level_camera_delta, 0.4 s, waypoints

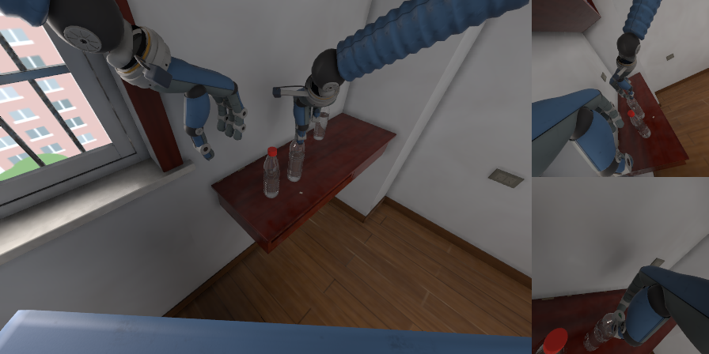R 125 414 670, 1 100 8, 4 -8 100, 11, tips 26 49 197, 29 99 200, 11 72 101, -18 68 91. L -112 298 452, 4 100 7, -57 8 -82, 70, tips 26 -27 198, 37 -123 200, 7 -123 200, -22 -124 194. Camera 1439, 0 69 73, 100 0 0

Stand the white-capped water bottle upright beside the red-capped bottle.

R500501500500500500506t500495500i499504500m500500500r500500500 L500500500500500500501t500500500i500500500m500500500
